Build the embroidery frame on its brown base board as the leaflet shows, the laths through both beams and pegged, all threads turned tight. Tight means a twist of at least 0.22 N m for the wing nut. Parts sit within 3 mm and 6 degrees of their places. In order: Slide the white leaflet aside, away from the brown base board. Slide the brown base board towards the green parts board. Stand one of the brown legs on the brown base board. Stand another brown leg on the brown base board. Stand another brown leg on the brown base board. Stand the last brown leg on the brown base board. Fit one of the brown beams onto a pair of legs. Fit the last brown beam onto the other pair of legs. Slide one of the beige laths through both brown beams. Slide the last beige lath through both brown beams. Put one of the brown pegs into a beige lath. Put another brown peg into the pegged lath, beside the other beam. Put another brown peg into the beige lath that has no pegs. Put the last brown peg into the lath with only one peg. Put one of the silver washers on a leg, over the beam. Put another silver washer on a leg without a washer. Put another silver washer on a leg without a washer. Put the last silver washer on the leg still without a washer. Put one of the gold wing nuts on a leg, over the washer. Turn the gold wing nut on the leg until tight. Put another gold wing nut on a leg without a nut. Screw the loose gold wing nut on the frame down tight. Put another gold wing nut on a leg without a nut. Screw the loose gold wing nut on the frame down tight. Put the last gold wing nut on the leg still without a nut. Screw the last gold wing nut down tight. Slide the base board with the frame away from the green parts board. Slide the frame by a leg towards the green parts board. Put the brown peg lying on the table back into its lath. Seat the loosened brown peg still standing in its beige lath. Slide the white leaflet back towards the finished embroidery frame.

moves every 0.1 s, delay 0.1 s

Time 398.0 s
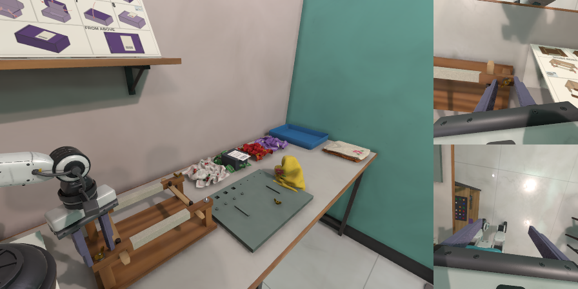C524 R590551259500600500566500425128e599497185 L426618341500600500452500412044e382530283 E549524

L500500500500446501500
L500500500500446500500e500501500
L500500500501445500500
L499500500501445500500
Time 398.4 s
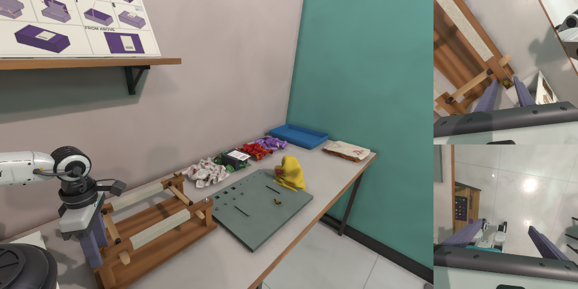C524 R590552259500600500566500425128e599497185 L426618341500600500542500409044e383529283 E549524

L500500500500446500500e500498499
L500500500500446500500
L500500500500446500500e500500500
L500500500500446500500
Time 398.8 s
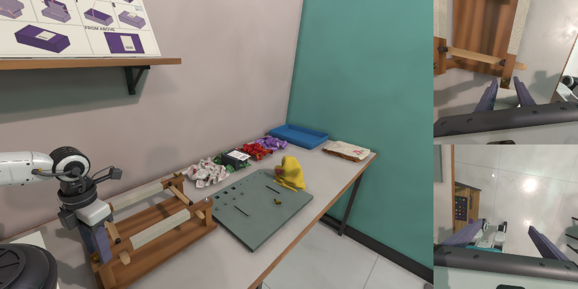C524 R590551259500600500566500425128e599497185 L426618341500600500596500471044e383528283 E549524

L500500500500445500500
L500500500500445500500e501498501
L500500500500446500500
L500500500500446500500e501499501
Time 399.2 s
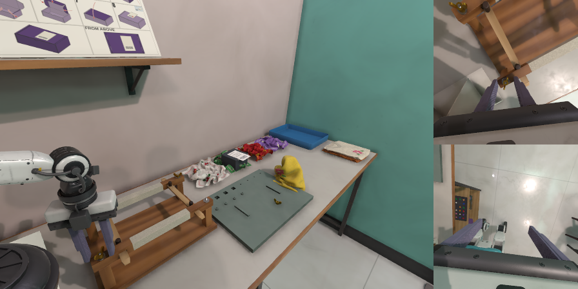C524 R590552259500600500566500425128e599497185 L426618341500600500591500542044e383527284 E549524

L500500500500446500500
L500500500500446500500e501498501
L500500500500445501500
L500500500500446501500e501498502
